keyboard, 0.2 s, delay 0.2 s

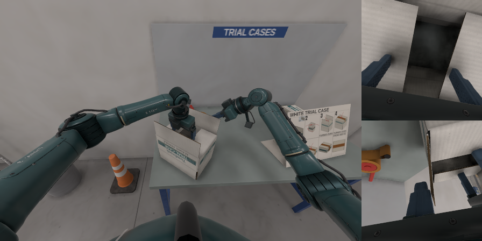R 161 349 471, -58 71 39, -57 -1 -82, 0. L 11 409 422, 9 99 13, 79 1 -61, 104. Base. Camera 607, 0 62 79, 100 0 0

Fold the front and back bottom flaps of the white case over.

R> a13 f6 s19
